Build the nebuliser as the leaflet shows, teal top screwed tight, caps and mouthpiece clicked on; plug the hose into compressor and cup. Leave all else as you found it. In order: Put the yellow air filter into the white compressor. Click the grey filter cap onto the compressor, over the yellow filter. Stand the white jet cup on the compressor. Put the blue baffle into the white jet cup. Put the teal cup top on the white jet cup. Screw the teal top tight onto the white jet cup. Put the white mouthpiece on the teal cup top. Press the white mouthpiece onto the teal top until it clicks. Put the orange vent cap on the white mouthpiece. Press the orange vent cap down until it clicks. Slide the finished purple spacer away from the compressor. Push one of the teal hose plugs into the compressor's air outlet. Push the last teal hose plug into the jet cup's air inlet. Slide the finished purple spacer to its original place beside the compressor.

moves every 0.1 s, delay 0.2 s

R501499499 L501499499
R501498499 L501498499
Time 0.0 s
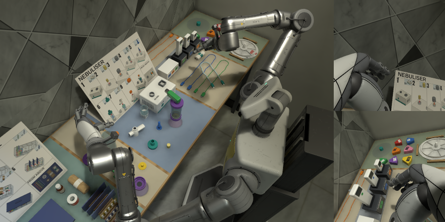C553 R547719515425563522551533579104t509490633i525612635m507613635r489613631e652672504 L437705396517549585586535463103t509510633i525388635m506387635r489387631e480760297

R501495499e498496502 L501494499e500496501
R501490499e498491502 L501490499e500491501
R501485499e498487502 L501486499e500487500
R501482499e498484502 L501482499e500483500
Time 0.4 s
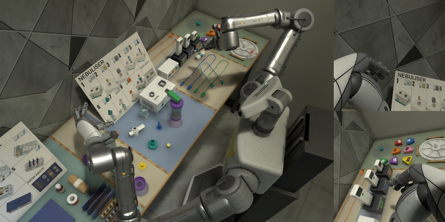C553 R547717515425563522551533579104t509490633i525612635m507613635r489613631e652670504 L437703396517549585586535463103t509510633i525388635m506387635r489387631e480758297

R501478500e498481502 L501478499e499479501
R501475500e499480502 L501475499e498477501
R501475499e498481502 L501475499e499478501
R501478499e498481502 L501478499e500480501
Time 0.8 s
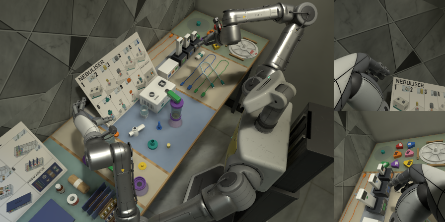C553 R547708515425563522551533579104t509490633i525612635m507613635r489613631e652662504 L437694396517549585586535463103t509510633i525388635m506387635r489387631e480749297

R501480499e498481502 L500480499e500481501
R501480499e498481502 L500480499e500481500
R501479499e498481502 L501479499e500480500
R501480499e498481502 L502480499e500481500
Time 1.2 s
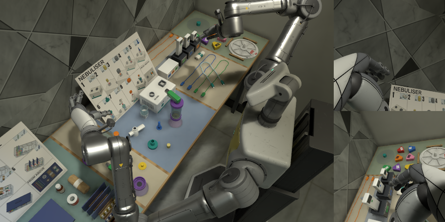C553 R547697515425563522551533579104t509490633i525612635m507613635r489613631e652653504 L437683396517549585586535463103t509510633i525388635m506387635r489387631e479740297

R501481499e498482503 L501481499e500482501
R501479499e498482503 L501480499e500481501
R501479499e498481502 L501479499e500480501
R501480499e498481502 L501480499e500481501
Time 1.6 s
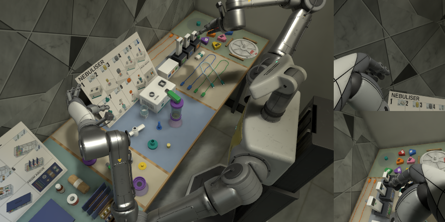C553 R547689515425563522551533579104t509490633i525612635m507613635r489613631e652645504 L437675396517550585586535463103t509510633i525388635m506387635r489387631e479731297

R501481499e498482502 L501481499e500482501
R501481499e498482502 L501481499e500482501
R501481499e498482503 L501480499e500481500
R502479499e498482503 L501479499e500480500
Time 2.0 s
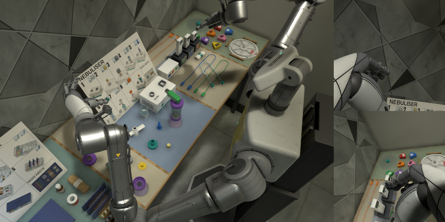C553 R547682515425563522551533579104t509490633i525612635m507613635r489613631e652636504 L437668396517550585586535463103t509510633i525388635m506387635r489387631e479723297

R502478499e498481502 L501478499e500480501
R501479500e498480502 L501480499e500481501
R501480500e497481503 L501480499e500481500
R501479499e498481503 L501479499e500480501
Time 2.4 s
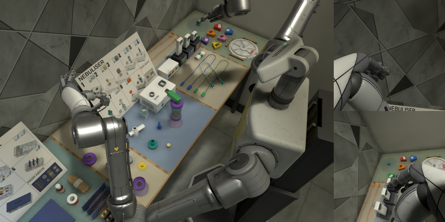C553 R547672515425563522551533579104t509490633i525612635m507613635r489613631e652627504 L437658396517550585586535463103t509510633i525388635m506387635r489387631e479714297

R501478499e498480502 L501477499e500479501
R501478499e497480502 L501478499e500480501
R501480499e497481502 L501480498e500481500
R501481499e498482503 L501481498e500482500
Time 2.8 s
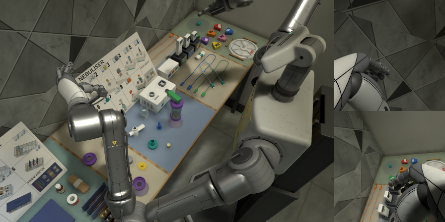C553 R547662515425563522551533579104t509490633i525612635m507613635r489613631e652618504 L437648396517549585586535463103t509510633i525388635m506387635r489387631e479705297

R501480499e498482503 L501480499e500481501
R501481499e497481503 L501481499e501482501
R502485499e497481503 L501485499e502484500
R502489499e497486503 L501490499e502489500
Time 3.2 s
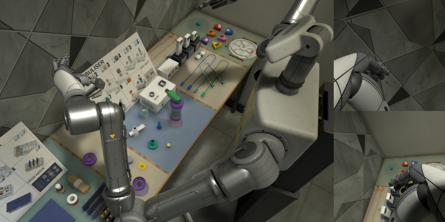C553 R547655515425563522551533579104t509490633i525612635m507613635r489613631e652610504 L437640396517550585586535463103t509510633i525388635m506387635r489387631e480696297

R501493499e497494503 L501494499
hold
hold
hold
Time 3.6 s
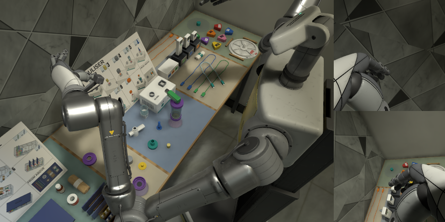C553 R547653515425563522551533579104t509490633i525612635m507613635r489613631e652606504 L437639396517550585586535463103t509510633i525388635m506387635r489387631e480693297

hold
hold
B496501500
B484504500
B469508500
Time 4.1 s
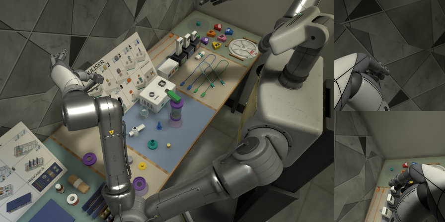C553 R547653515425563522551533579104t509490633i525612635m507613635r489613631e653606504 L437639396517550585586535463103t509510633i525388635m506387635r489387631e481693297

B457511500
B452512500
B454511500
B464509500
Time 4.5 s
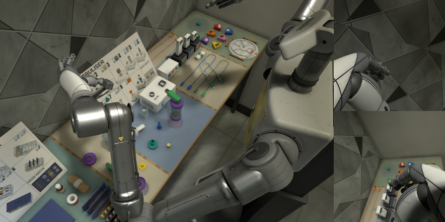C553 R559653507425563522551533579104t509490633i525612635m507613635r489613631e668605493 L450639388517549585586534463103t509510633i525388635m506387635r489387631e495693286

B479506500
hold
hold
hold
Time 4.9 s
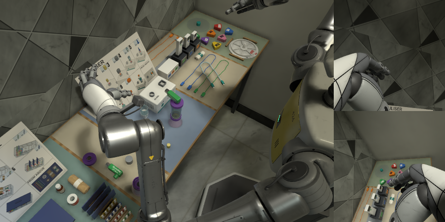C553 R571652498425562522551533580104t509490633i525612635m507613635r489613631e675606489 L462638379517549585586535463103t509510633i525388635m506387635r489387631e504693281

hold
hold
hold
hold
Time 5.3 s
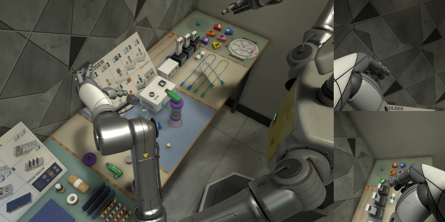C553 R569653500426563522551533579104t509490633i525612635m507613635r489613631e676606488 L460639381517550585586534463103t509510633i525388635m506387635r489387631e503693281

hold
hold
hold
hold
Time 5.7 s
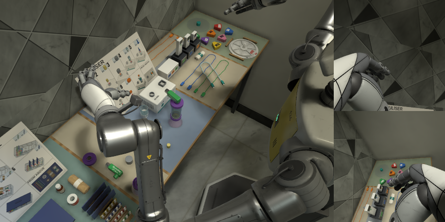C553 R570653499425563522551533579104t509490633i525612635m507613635r489613631e675606488 L460639380517550585586534463103t509510633i525388635m506387635r489387631e503693281

Li498500500m499513501r500507501
Li495500500m499546486r499535497
Li493500500m499557464r500564471
Li494500500m501545452r501556448
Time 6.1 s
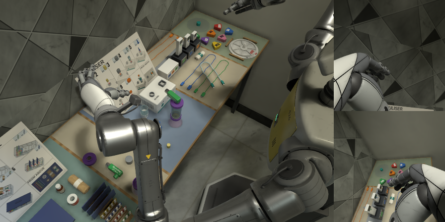C553 R570652499425563522551533579104t509490633i525612635m507613635r489613631e676606488 L461638380517549585586535463096t509510633i523388635m506408634r488400632e503693281

Li498500500m501519465r503528447
Li498500500m501505485r501506470
Li499500500m500502492
Lm500501494r500500497
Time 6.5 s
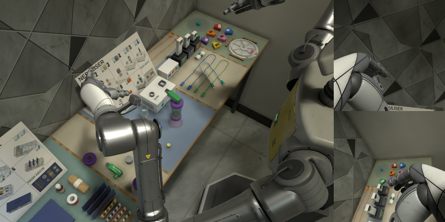C553 R570653499425563522551533579104t509490633i525612635m507613635r489613631e676606488 L460639380517550585586534463074t509510633i517388634m506452586r489456574e503693281

L502503499t501495501i500503501r500500499
L505511501499500500500t501492501i499506501
L509521503497500499500t502490501i500509501
L514531504496501499500t502490500i500510500
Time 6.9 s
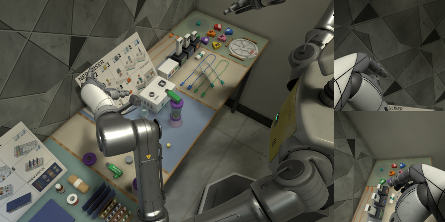C553 R570653499425563522551533579104t509490633i525612635m507613635r489613631e676606488 L461641380517550585586534463066t509505634i516391635m506453580r489457572e504695280

L516538505495501499500t501491500i500510500
L518543506494500499500t502491500i500510500
L519547506494501499500t502491500i500510500
L519548507494501498500t502491500i500510500
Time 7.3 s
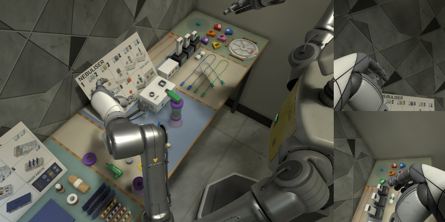C553 R570653499425563522551533579104t509490633i525612635m507613635r489613631e676606488 L468657383518556581587530460048t511493634i516405636m506453580r489457572e510703278

L519547507494501498500t502491500i500510500
L519547507494501499500t502491500i500505500
L519547506494501499500i500505500
L519547506494501498500t500499500i500504500
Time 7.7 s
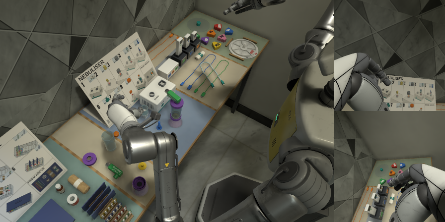C553 R570653499425563522551533579104t509490633i525612635m507613635r489613631e675606488 L476679386520562576587524457030t513482634i516417636m506453580r489457572e518713277

L519547507494501498500t500499500
L519547507494501499500t500496499i500507499r500500499
L519547507494500499500t500500499i500501500
L519547507494500498500t500500501i500499500
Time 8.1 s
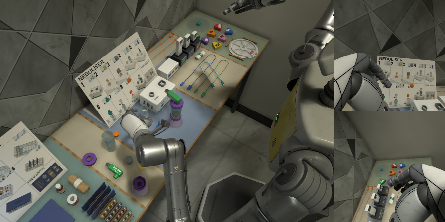C553 R570653499425563522551533579104t509490633i525612635m507613635r489613631e675606488 L483698389522568570587519454026t514479634i516420636m506453580r489457572e527723277

L519547507494501498500t500501500
L519547507494501499500r500500501
L518548506493501499500
L518547506494501499500
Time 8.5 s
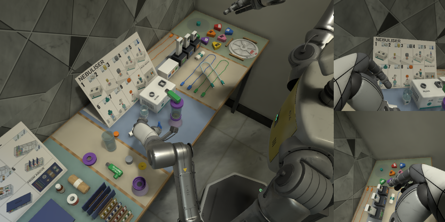C553 R570653499425563522551533579104t509490633i525612635m507613635r489613631e675606488 L492722393524574563587512452025t514478634i517420636m507453580r489457571e537731278

L518547507494500498500
L519547507494500498500
L518545506494500499500
L517542506495501499500
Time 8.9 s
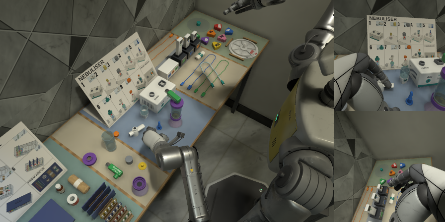C553 R570653499425563522551533579104t509490633i525612635m507613635r489613631e675606488 L500743396527579555587505450025t514478634i517420636m507453580r489457572e546738281

L514536505496501499500
L511527503496500499500
L507516501
L504507500499500500500
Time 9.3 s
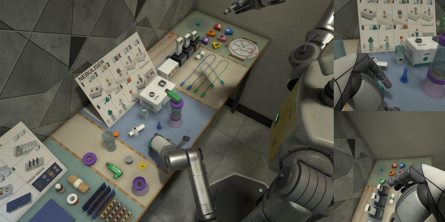C553 R570653499425563522551533579104t509490633i525612635m507613635r489613631e675606488 L506759398529582550586501449025t514478634i517420636m507453580r489457572e553742284

hold
hold
hold
hold
hold
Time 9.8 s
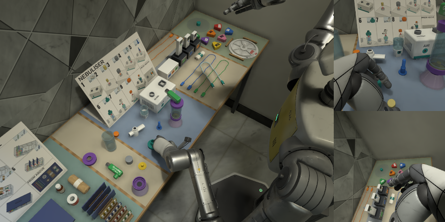C553 R570653499425563522551533579104t509490633i525612635m507613635r489613631e675606488 L507761398529582549586500449025t514478634i517420636m507453580r489457572e554742284

L501498498
hold
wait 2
L500506499t500498501i499503500
L500513500t501496501i500505500
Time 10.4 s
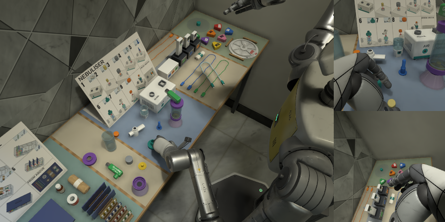C553 R570653499425563522551533579104t509490633i525612635m507613635r489613631e675606488 L507761398529582549586500449025t514478634i517420636m507453580r489457572e554742284

L500513500i500505500
L500510499t501495500i500506500
L500506499t501495500i500506500
L501503499t501495500i500506500
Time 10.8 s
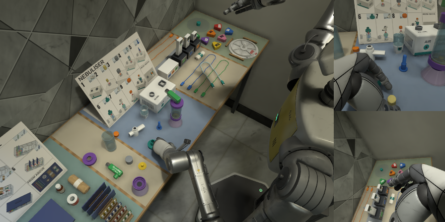C553 R570653499425563522551533579104t509490633i525612635m507613635r489613631e675606488 L507766398529582549586500449018t515474634i516426636m507453580r489457572e556743284

L501501499t501495500i500506500
Lt501495500i500506500
Lt501495500i501506500
Lt501495500i501506500
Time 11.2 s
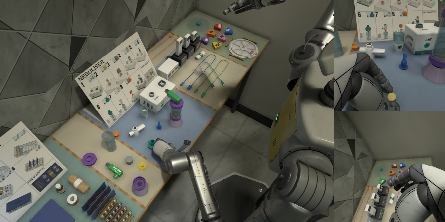C553 R570653499425563522551533579104t509490633i525612635m507613635r489613631e675606488 L507768398529582549586500449008t516467634i517433636m507453580r489457572e557743284

Lt500497499i500504499
Lt501491497i501510496m500500498r500500498
L500498499t501484495i502516494m500500496r500500497
L500492499t502482494i503517494r500500497
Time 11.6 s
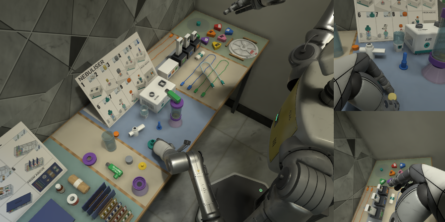C553 R570653499425563522551533579104t509490633i525612635m507613635r489613631e675606488 L507768398529582549586500449005t516466634i517437635m507453579r489457571e557743284

L500484500t502482494m500500497r500500497
L497473508t502482494m500500497r500500497
L494463518500501500500t502483494m500500497r500500497
L491459526500502500500t502483494i503517493m500500497r500500497
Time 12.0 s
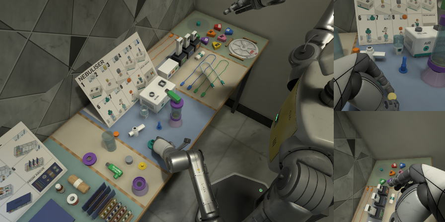C553 R570653499425563522551533579104t509490633i525612635m507613635r489613631e675606488 L506759401529582549586500449004t516465634i517436636m507453574r489457567e553743286

L490459530t502483495m500500497r500499497
L488463533500502500500t502483495m500500497r500499497
L487468536t501483495i502517494m500500497r500499497
L486477541500502500500t502482494m500500497r500499498
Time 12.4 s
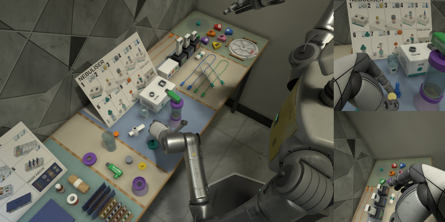C553 R570653499425563522551533579104t509490633i525612635m507613635r489613631e675606488 L502744413530582548585500447004t516465634i518437635m507453571r489456563e540738300

L485485545t502482494m500499498r500499498
L484492547501501500500t502482495m500499498r500498499e480483541
L484497547501501501500t502482495e475476534
L483499547501501501500t502483495e470469531
